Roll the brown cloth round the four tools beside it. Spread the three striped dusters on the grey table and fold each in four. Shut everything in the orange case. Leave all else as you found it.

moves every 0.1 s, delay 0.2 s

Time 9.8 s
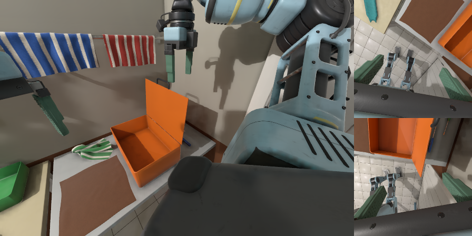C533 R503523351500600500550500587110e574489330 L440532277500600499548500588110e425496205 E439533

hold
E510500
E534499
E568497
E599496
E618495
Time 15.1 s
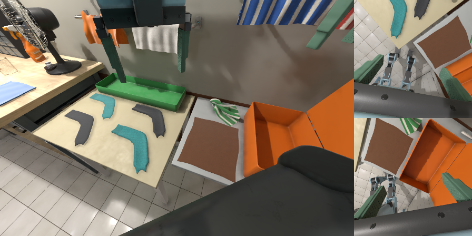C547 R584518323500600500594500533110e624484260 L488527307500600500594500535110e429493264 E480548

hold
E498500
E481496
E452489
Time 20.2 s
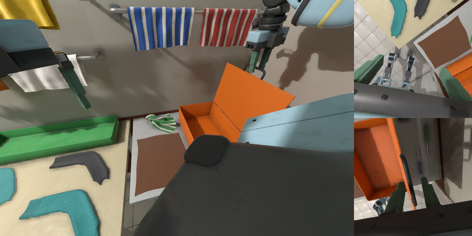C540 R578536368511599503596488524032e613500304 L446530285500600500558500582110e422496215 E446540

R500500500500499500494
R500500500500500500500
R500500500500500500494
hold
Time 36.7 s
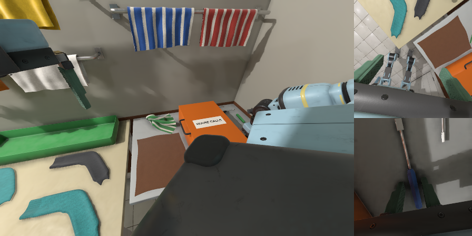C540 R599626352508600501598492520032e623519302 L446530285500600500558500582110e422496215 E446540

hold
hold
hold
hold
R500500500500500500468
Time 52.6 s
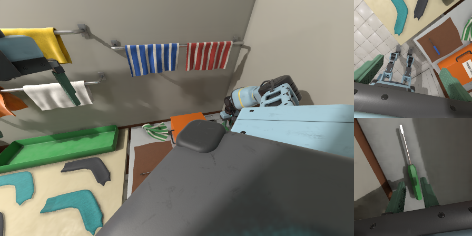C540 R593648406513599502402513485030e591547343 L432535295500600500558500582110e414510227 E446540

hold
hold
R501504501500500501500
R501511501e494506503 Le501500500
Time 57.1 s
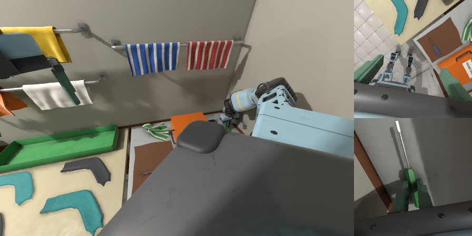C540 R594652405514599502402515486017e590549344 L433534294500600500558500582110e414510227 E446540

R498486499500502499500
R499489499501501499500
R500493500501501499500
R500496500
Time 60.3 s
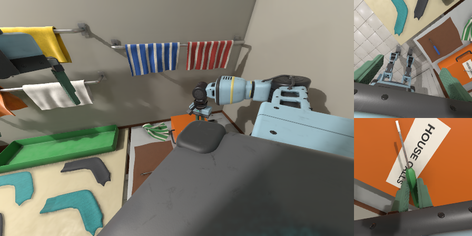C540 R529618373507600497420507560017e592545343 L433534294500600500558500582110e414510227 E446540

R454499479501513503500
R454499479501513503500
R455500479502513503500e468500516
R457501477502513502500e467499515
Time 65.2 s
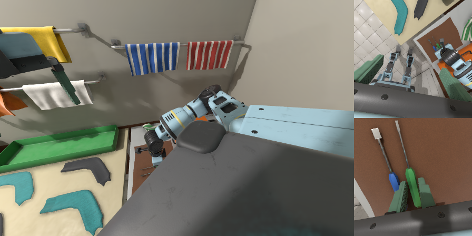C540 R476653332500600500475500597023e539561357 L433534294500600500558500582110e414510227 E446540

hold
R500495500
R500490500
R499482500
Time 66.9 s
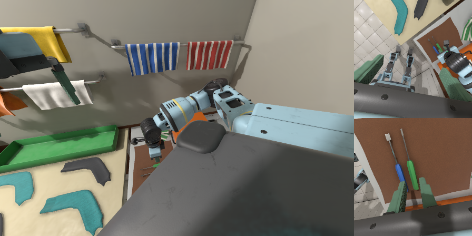C540 R476633332500600500476500597026e543554359 L433534294500600500558500582110e414510227 E446540

R509467512
R515473519499500500504
R523483529
R529491537
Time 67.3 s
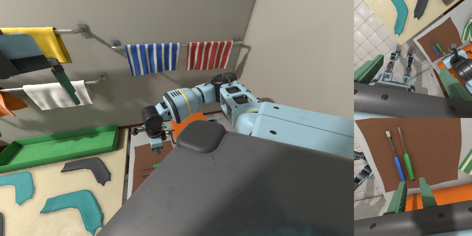C540 R480621337500600500476500597030e551548359 L433534294500600500558500582110e414510227 E446540

R532495541
R533497541
R536498540501500500500
R538499537502500500503
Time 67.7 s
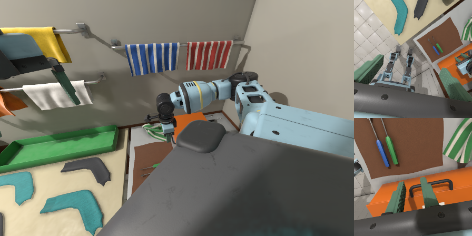C540 R492618354499600500475500597030e567547355 L433534294500600500558500582110e414510227 E446540

R541500536503500500500
R542500535
R542500534502500500500
R541500534503500500500
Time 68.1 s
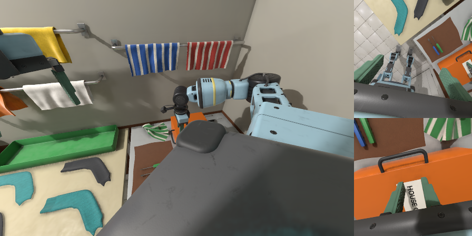C540 R510618370499600503475497597033e582546349 L433534294500600500558500582110e414510227 E446540

R541501534503500500500
R541501534502500501500e520502486 Le500501500
R541500534502500501500
R542500534503500500500
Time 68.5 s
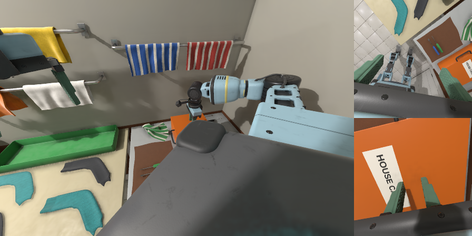C540 R527618385498600507475493597033e592545343 L433534294500600500558500582110e414510227 E446540

R542500533503500500500
R541500534503500501500
R541500534503500501500
R541501534
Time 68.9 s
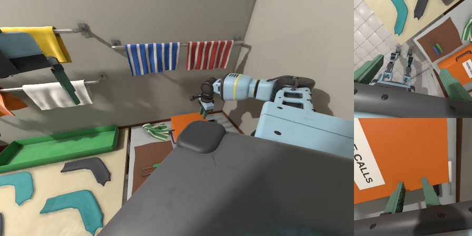C540 R545618400497599510475489596033e597545339 L433534294500600500558500582110e414510227 E446540

R536504531502500500500e498504503
R531510528502500500500
R525518524502500500500
R519526519
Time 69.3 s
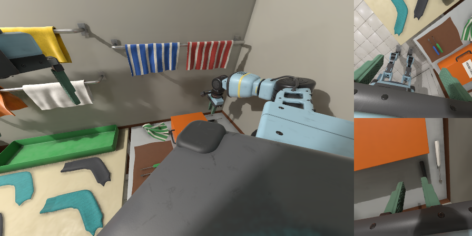C540 R561620413496599513475486596033e596546340 L433534294500600500558500582110e414510227 E446540

R513529516
R511529514
R508522510
R505513506
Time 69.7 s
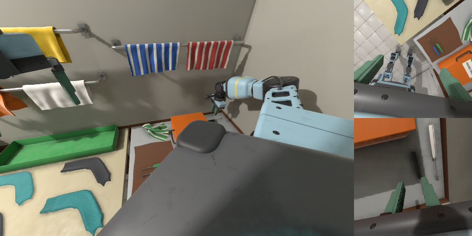C540 R568632421496599514476485596033e589547345 L433534294500600500558500582110e414510227 E446540

R502506503500500501500
R501502501
hold
hold
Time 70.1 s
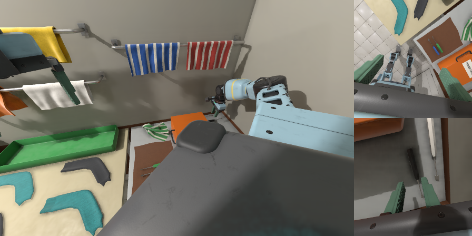C540 R570635423496599514476485596033e586548347 L433534294500600500558500582110e414510227 E446540

R500505501
R499511503499499499500
R499518505498499499500
R499523507497499499497
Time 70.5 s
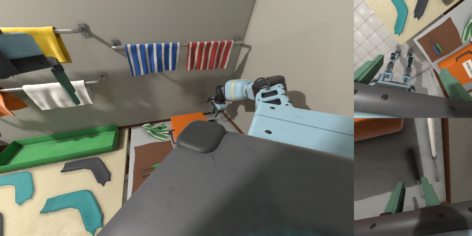C540 R570638423496599514475486596033e583549348 L433534294500600500558500582110e414510227 E446540

R499524506
R499522505498499499497
R500519503499499500500
R499516502
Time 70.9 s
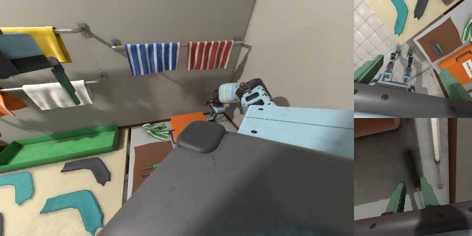C540 R570647426498599510474490596029e572555353 L433534294500600500558500582110e414510227 E446540

R500512501
R499508501
hold
R500501500
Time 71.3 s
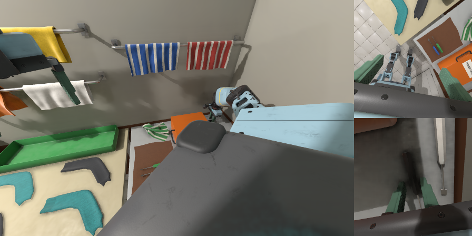C540 R570653427497599510473490596029e567561354 L433534294500600500558500582110e414510227 E446540

hold
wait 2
R500502500
R500503500
R500504500
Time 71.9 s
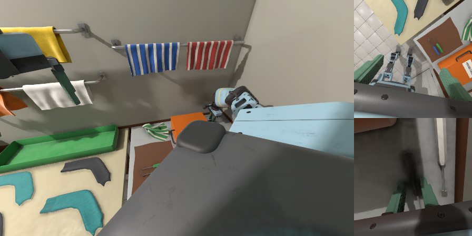C540 R570653427498599510473490596029e566562354 L433534294500600500558500582110e414510227 E446540

R500504500
R500504500
R500504500
R501504499
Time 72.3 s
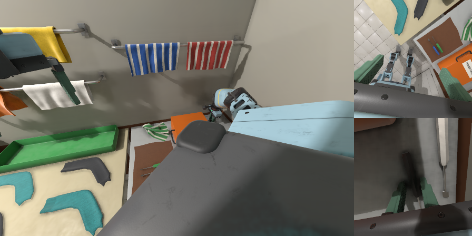C540 R570654427498599510473490596029e565564354 L433534294500600500558500582110e414510227 E446540

R500500500
hold
hold
hold
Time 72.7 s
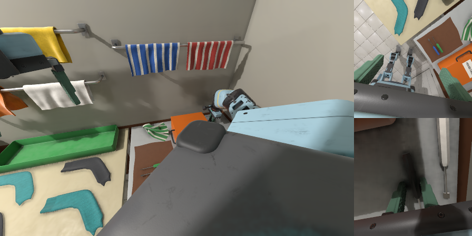C540 R570655427498599510473490596029e565564354 L433534294500600500558500582110e414510227 E446540

hold
hold
R500500500500500500471
hold
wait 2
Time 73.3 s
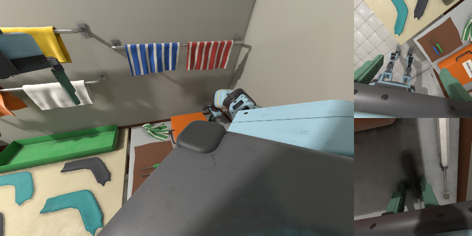C540 R570655427498599510473490596019e565564354 L433534294500600500558500582110e414510227 E446540

hold
hold
R501495500
R501489499
R501480498
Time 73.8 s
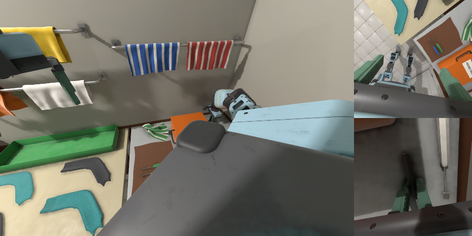C540 R570654427498599510473490596015e566563353 L433534294500600500558500582110e414510227 E446540

R500472497
R500465494
R499462492500500499500
R498459489
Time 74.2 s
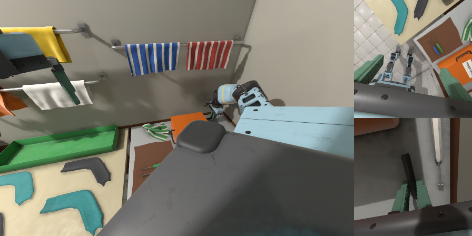C540 R570643425497599510473489596015e576552352 L433534294500600500558500582110e414510227 E446540

R496457487
R493460485499501500500
R488465482
R478475477
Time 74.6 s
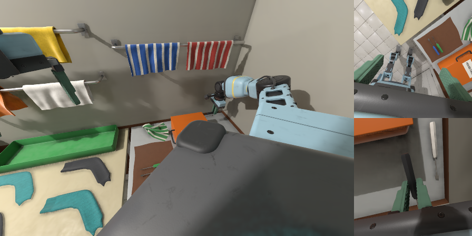C540 R567625420498599510474489596015e590546345 L433534294500600500558500582110e414510227 E446540

R470486473498500499500
R463494470
R460499468498500500500
R458500466498500500500e501503501
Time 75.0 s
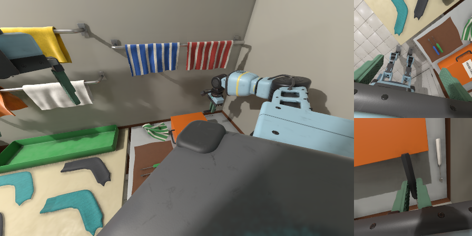C540 R555618408499600509474491596015e595545340 L433534294500600500558500582110e414510227 E446540

R458500466
R457500467498500500500
R458501467
R458500467498501500500
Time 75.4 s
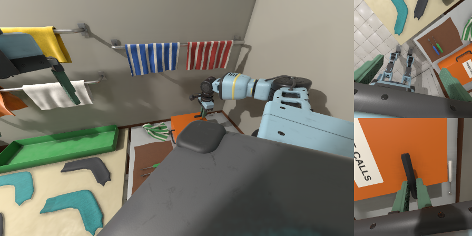C540 R537618393499600506474494596015e594545341 L433534294500600500558500582110e414510227 E446540

R457500466498501500500
R458500466
R458499466498500500500
R458499467
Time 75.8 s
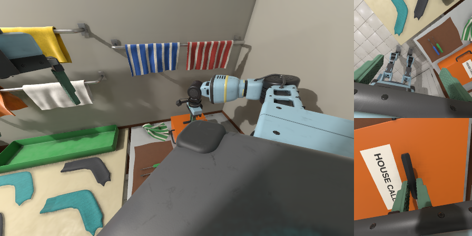C540 R519618378499600504475496597015e587545346 L433534294500600500558500582110e414510227 E446540

R457500466498500500500
R458501466e466498516
R458501465498500500500e463498515
R459502465
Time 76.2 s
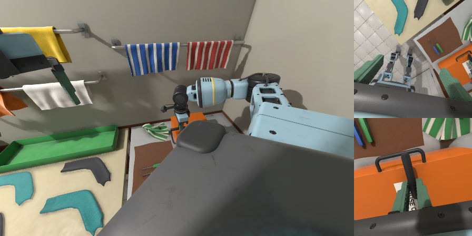C540 R501618363500600501475499597015e575546353 L433534294500600500558500582110e414510227 E446540

R463506464
R465508464
R466509464
R466510463
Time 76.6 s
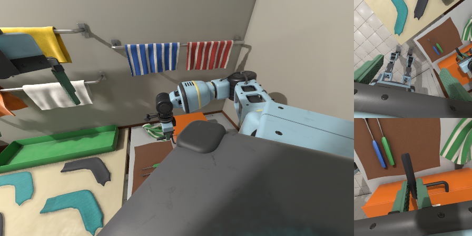C540 R485620348500600500475500597015e558547358 L433534294500600500558500582110e414510227 E446540

R466510463e456505503
R469512466e458505500
R472516470e461508498
R481523478
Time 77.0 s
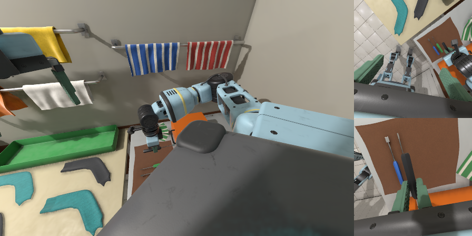C540 R470624333501600500475500597015e539550359 L433534294500600500558500582110e414510227 E446540

R489530485
R494533491500500501500
R498532495
R500525497
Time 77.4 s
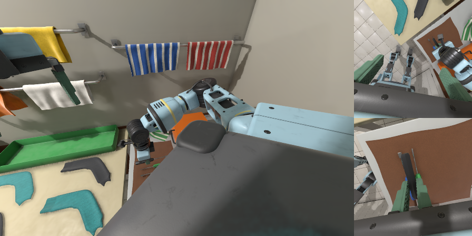C540 R465636325501600500475501597015e529556357 L433534294500600500558500582110e414510227 E446540

R500517498
R500508499
hold
hold
